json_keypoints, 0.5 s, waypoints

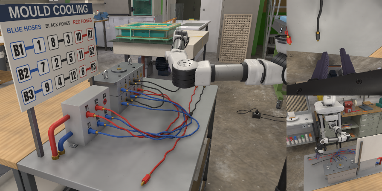R 740 -321 131, 25 -42 -88, 87 50 1, 26. Base. Camera 424 891 489, 35 -85 -38, -93 -38 -2
{"arm": {"points": [710.7, -271.1, 236.3, 720.4, -332.4, 131.1, 760.0, -309.7, 131.4]}, "base": [0.0, 0.0, 0.000]}

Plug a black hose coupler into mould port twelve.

{"arm": {"points": [705.1, -324.0, 162.4, 690.7, -385.4, 57.8, 735.8, -379.2, 57.9]}, "base": [0.1, 0.0, 0.000]}
